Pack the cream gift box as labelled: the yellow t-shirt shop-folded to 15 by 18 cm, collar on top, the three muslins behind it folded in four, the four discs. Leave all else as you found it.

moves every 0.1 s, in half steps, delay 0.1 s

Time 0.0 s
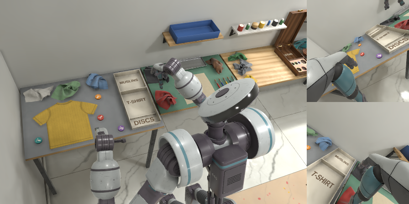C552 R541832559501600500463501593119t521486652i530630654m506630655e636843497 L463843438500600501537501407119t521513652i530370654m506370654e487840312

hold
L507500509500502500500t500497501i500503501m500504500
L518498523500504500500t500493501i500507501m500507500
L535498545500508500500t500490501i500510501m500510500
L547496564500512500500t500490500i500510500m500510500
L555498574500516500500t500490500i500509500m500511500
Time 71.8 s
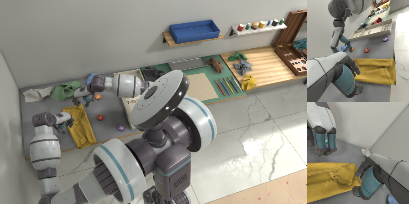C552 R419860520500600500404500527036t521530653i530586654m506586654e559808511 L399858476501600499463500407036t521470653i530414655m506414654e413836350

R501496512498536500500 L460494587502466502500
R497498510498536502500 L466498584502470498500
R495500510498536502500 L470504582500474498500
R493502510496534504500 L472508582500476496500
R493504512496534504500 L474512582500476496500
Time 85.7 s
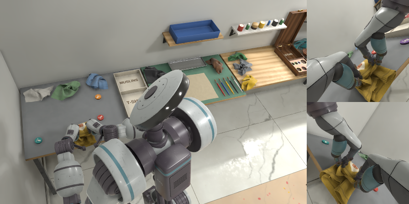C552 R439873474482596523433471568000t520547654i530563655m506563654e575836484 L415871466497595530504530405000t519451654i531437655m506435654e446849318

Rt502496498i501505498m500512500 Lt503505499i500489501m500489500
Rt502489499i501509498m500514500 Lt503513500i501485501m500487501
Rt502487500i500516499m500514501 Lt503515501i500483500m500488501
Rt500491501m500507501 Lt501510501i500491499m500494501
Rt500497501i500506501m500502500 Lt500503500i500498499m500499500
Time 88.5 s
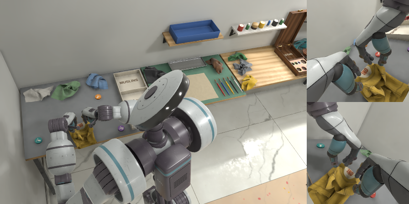C552 R435863484492600499431495573022t522536653i530579655m506579654e568829493 L411861475507600505506505400022t522463653i530421655m506421655e430847343

hold
hold
hold
hold
hold
hold
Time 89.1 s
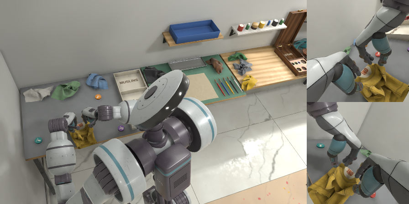C552 R435863483492600499431495573022t522536653i530579655m506579654e568829493 L411861475507600505506505400022t522463653i530421655m506421655e430847343

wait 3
R493500514498500500500t500501500i500498500m500499500 L493502514t500499500i500503500m500502500
R486502529t500504500i500495500m500495500 L486502529498500500500t500495500i500505500m500505500e497500536
R477502546496500500500 L479502547496500500500t500493498i500505498m500502499
R474508552494500498500t499500500i500499500m500499500 L476506554494500498500t500499500i500502500m500501500
R477510546494500498500t500505499i500496499m500499500e485484515 L477510546494500498500t499500500i500501500m500501500
R483514535494500498500t500501500i500499500 L482514533496500498500t500493498i500506499m500504499
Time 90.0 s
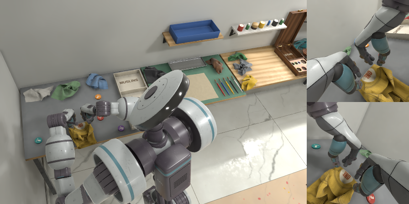C552 R430864492493600496431499573015t521539653i530575655m506576654e565826496 L407862484508600502506502400014t522459653i530426654m506424654e428845355

R490522523i500499500m500499500 L488522521498500500500t500501500i499500500m500501500
R493532514t500505499i500497499m500498499 L493532516t500499500i500501500m500501500
R495536510t500499500i500501500m500499500 L495536510t500503502i500497501m500499501
R498532506t500500501 L498532506t500501501
R502524496t500498501 L502522496i500498500
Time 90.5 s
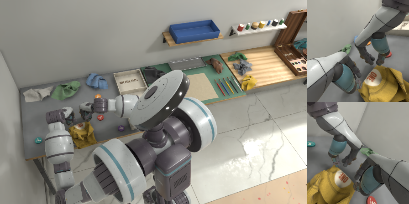C552 R428870497494600494431501573010t521543653i530573654m506574654e564827495 L404869489509600500506500400011t521458653i530427655m506426655e428845358

R507514484 L507514484
R512506473 L512508471
R517504463 L517504463
R519504459e515508493 L519502459
R519502461 L517500461
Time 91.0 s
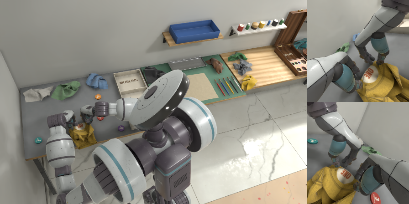C552 R431873491494600494431500573012t521542653i530574655m506574654e567829492 L407872483508600501506500400012t521458653i530426654m506425655e430847350

R519500465 L517502463
R517500463 L519502465
R517500461500500500500 L519502461
R519502459 L519500461
R516500467 L516500467
